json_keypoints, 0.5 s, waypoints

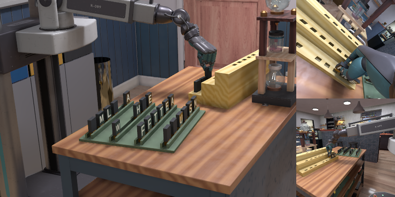R 695 95 109, 1 -1 -100, 98 -18 1, 0, tips 15 38 121, 16 61 122, 7 33 70, -8 29 64, -17 31 56. Camera 1322 -1745 664, -42 85 -33, 90 42 -5
{"arm": {"points": [694.6, 96.2, 229.1, 685.4, 96.9, 109.0, 705.1, 93.2, 109.1], "thumb": [15.4, 38.3, 121.3], "index": [15.9, 61.0, 122.0], "middle": [6.7, 32.7, 69.9], "ring": [-7.5, 28.9, 63.6], "little": [-17.2, 30.9, 56.4]}}

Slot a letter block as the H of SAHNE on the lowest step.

{"arm": {"points": [693.3, 96.3, 220.4, 684.4, 97.2, 100.3, 704.0, 93.5, 100.5], "thumb": [17.2, 51.4, 116.1], "index": [17.8, 47.5, 118.3], "middle": [6.7, 32.8, 69.6], "ring": [-7.8, 29.2, 62.5], "little": [-16.5, 31.1, 57.7]}}
